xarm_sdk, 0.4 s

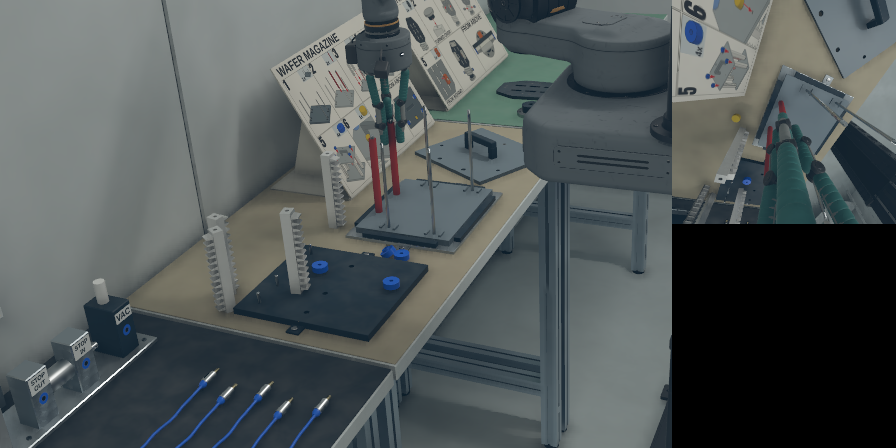R 540 -216 130, -1 1 -100, -43 -90 0, 19. Base. Camera -254 1369 841, 46 -77 -45, -88 -46 -10
arm.set_servo_cartesian([540.3, -216.0, 129.6, -179.8, 0.5, -25.2])
arm.set_gripper_position(129)
base.move(0.0, 0.0, 0.0)

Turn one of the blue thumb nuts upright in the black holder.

arm.set_servo_cartesian([540.2, -216.1, 129.7, -179.8, 0.4, -25.2])
arm.set_gripper_position(197)
base.move(0.0, -0.1, 0.0)
